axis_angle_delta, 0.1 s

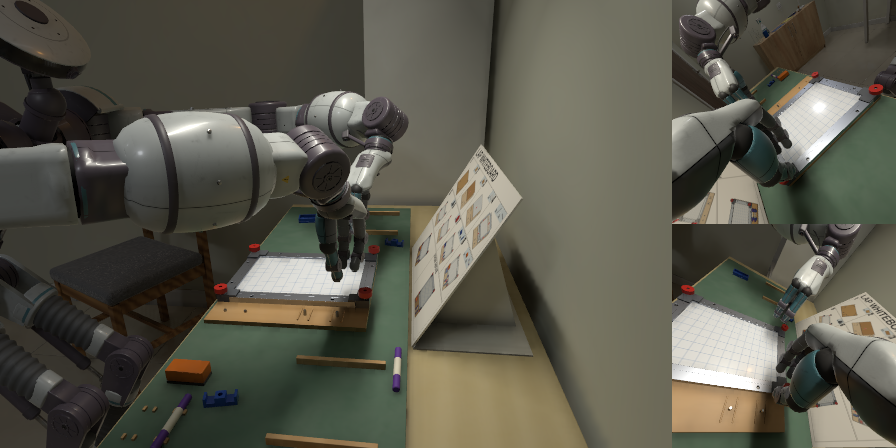R 813 -130 887, 0 2 -100, 32 95 2, 25, tips 22 35 153, 34 80 155, 9 81 154. L 816 82 887, -2 -2 -100, 27 96 -3, 25, tips 22 -35 154, 34 -81 155, 9 -81 154. Base. Camera 932 -871 1242, -16 93 -34, 99 16 -4

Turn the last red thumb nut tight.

right position: 3.3 -0.1 -2.1; rotation: -0.06 -0.05 1.00 5.1; gripper: 2.4; thumb: 0.0 0.0 0.0; index: 0.0 0.0 0.0; middle: 0.0 0.0 0.0
left position: 3.2 0.0 -2.1; rotation: 0.15 -0.33 0.93 3.4; gripper: 2.5; thumb: 0.0 0.0 0.0; index: 0.0 0.0 0.0; middle: 0.0 0.0 0.0
base: 0.0 0.0 0.0
